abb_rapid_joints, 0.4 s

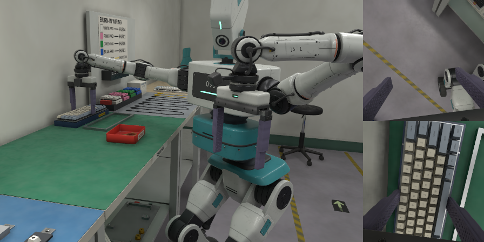R joints 91 87 -77 71 -95 104 -53, 356 -655 44, 0 0 -100, -59 81 0, 94. L joints -18 122 32 115 122 -87 38, 367 328 123, 0 0 -100, 0 -100 0, 128. Torso joints 204. Base. Camera 966 826 403, -62 -74 -25, -77 63 3
T_ROB_R: MoveAbsJ [91.3,87.4,-76.8,70.8,-94.8,103.8,-53.0], vmax, fine, tool0;
T_ROB_R: g_MoveTo 93.6;
T_ROB_L: MoveAbsJ [-17.9,121.8,32.2,114.8,121.8,-86.8,37.9], vmax, fine, tool0;
T_ROB_L: g_MoveTo 128.0;
Set_torso [204.4];
Set_base [0.0,0.0,0.0];

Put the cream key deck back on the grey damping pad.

T_ROB_R: MoveAbsJ [90.8,87.9,-77.0,71.1,-94.2,102.9,-53.1], vmax, fine, tool0;
T_ROB_R: g_MoveTo 107.6;
Set_base [-0.3,0.0,0.0];
